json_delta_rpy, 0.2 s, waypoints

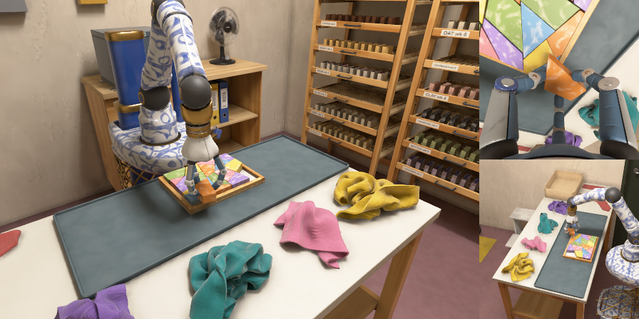R 521 -83 84, 1 0 -100, 100 -4 1, 46, tips 0 -31 146, 27 15 146, -28 16 146. Base. Camera 1124 -415 531, -70 53 -48, 60 80 -1

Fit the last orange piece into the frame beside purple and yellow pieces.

{"arm": {"position": {"x": -44.1, "y": 149.6, "z": -4.1}, "rotation": {"roll": 0.3, "pitch": 0.1, "yaw": 12.4}, "grip": 0.22, "thumb": {"thumb_x": 0.0, "thumb_y": 5.8, "thumb_z": -1.8}, "index": {"index_x": -8.5, "index_y": -4.8, "index_z": -2.6}, "middle": {"middle_x": 7.6, "middle_y": -3.8, "middle_z": -2.5}}, "base": {"forward": -0.1, "left": -0.1, "turn_left": 0.0}}
